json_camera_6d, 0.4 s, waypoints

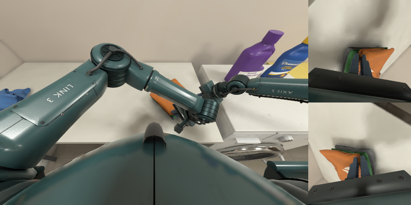R 230 -21 574, -42 22 88, 53 85 3, 8. L 103 52 518, -29 13 95, -53 -85 -5, 7. Base. Head 0 52. Camera 1305, 0 -62 -79
{"right": {"position": [0.230, -0.021, 0.574], "rotation": [0.740, -0.480, 0.471, 0.529, 0.848, 0.033], "gripper": 0.008}, "left": {"position": [0.103, 0.052, 0.518], "rotation": [-0.795, 0.518, -0.315, -0.531, -0.846, -0.051], "gripper": 0.007}, "base": [0.000, 0.000, 0.000], "head": [0.001, 0.907]}

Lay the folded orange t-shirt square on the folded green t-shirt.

{"right": {"position": [0.232, -0.024, 0.568], "rotation": [0.741, -0.480, 0.470, 0.528, 0.848, 0.033], "gripper": 0.038}, "left": {"position": [0.104, 0.050, 0.512], "rotation": [-0.796, 0.517, -0.316, -0.530, -0.846, -0.050], "gripper": 0.036}, "base": [0.000, 0.000, 0.000], "head": [0.000, 0.906]}
